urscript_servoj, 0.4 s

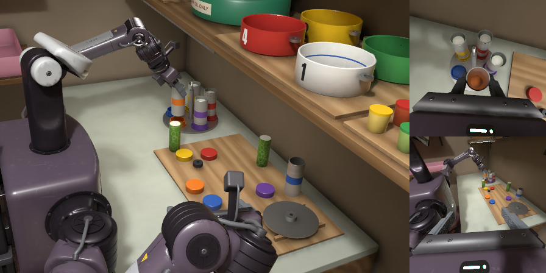R joints 88 119 -41 116 -77 87 -122, 254 -320 327, 21 91 -36, 98 -22 0, 110. L joints 143 78 -124 89 -75 -2 -71, 559 515 144, 57 10 -82, 18 -98 0, 46. Torso joints 530. Base. Camera -41 -868 827, 40 77 -50, 90 -43 5
servoj([1.5327, 2.0737, -0.7180, 2.0229, -1.3370, 1.5213, -2.1377]) # right
rq_move(0) # right
servoj([2.4941, 1.3587, -2.1690, 1.5573, -1.3013, -0.0315, -1.2332]) # left
rq_move(147) # left
set_torso([0.530])
set_base([0.000, 0.000, 0.0000])

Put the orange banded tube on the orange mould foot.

servoj([2.4758, 1.3744, -2.1719, 1.5716, -1.2805, -0.0436, -1.2325]) # left
rq_move(175) # left
set_base([0.000, 0.000, -0.0002])
